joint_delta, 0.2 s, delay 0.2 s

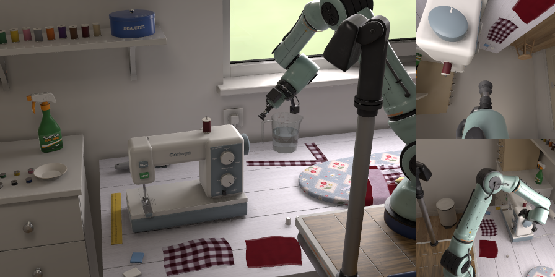R joints -46 32 -33 104 73 77 -149, 674 236 347, -25 75 -62, -83 -49 -27, 40. Camera -718 677 942, 89 -18 -41, -20 -98 -2

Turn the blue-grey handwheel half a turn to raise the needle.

R662637560468651631447500
